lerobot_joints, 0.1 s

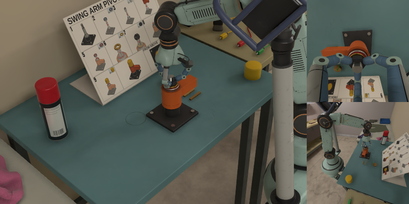R joints -28 3 97 -5 72 -27, 379 186 152, 0 -1 -100, 55 83 -1, 29, tips 0 -23 131, 18 11 132, -19 11 132. Torso joints 247. Base. Camera -506 1112 1104, 56 -53 -63, -72 -70 -5
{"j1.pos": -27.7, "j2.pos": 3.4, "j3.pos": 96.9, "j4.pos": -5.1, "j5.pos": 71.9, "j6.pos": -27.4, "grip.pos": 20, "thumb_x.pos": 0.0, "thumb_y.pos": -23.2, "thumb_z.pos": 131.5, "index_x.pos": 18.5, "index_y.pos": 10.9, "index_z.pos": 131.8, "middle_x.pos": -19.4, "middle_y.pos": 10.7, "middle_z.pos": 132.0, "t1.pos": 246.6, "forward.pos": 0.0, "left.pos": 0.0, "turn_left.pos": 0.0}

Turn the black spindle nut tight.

{"j1.pos": -27.6, "j2.pos": 3.0, "j3.pos": 97.2, "j4.pos": -4.9, "j5.pos": 71.6, "j6.pos": -0.4, "grip.pos": 10, "thumb_x.pos": 0.0, "thumb_y.pos": -15.4, "thumb_z.pos": 127.4, "index_x.pos": 5.5, "index_y.pos": 3.0, "index_z.pos": 123.4, "middle_x.pos": -6.5, "middle_y.pos": 3.7, "middle_z.pos": 123.7, "t1.pos": 246.6, "forward.pos": 0.1, "left.pos": 0.1, "turn_left.pos": 0.0}
